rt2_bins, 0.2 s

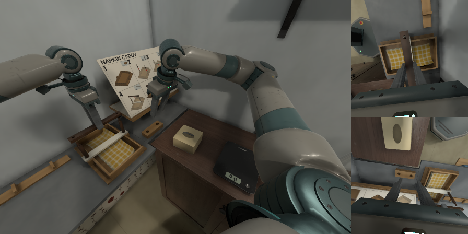R 570 -223 198, 30 13 -95, -39 92 0, 50. L 642 27 172, 0 0 -100, 92 38 0, 25. Base. Camera 129 -47 529, 67 -41 -62, -53 -85 0

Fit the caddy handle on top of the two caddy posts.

0 128 128 128 128 128 128 156 129 128 125 129 128 130 255 128 128 128
